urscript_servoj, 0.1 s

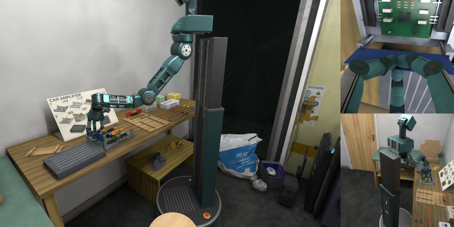R joints -14 37 63 -47 -89 -92, 623 37 942, 19 -9 -98, -26 96 -13, 0, tips 0 -7 151, 6 4 152, -9 5 153. Torso joints 765. Base. Camera 389 1072 1422, -20 -91 -35, -98 22 0
servoj([-0.2528, 0.6422, 1.1051, -0.8289, -1.5578, -1.6075])
rq_move(255)
set_thumb([0.000, -0.007, 0.151])
set_index([0.006, 0.004, 0.152])
set_middle([-0.009, 0.005, 0.153])
set_torso([0.765])
set_base([0.000, 0.000, 0.0000])

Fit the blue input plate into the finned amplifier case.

servoj([-0.2553, 0.6392, 1.1041, -0.8255, -1.5575, -1.6022])
set_thumb([0.000, 0.004, 0.145])
set_index([-0.009, -0.005, 0.141])
set_middle([0.009, -0.005, 0.142])
set_base([0.000, 0.000, -0.0004])
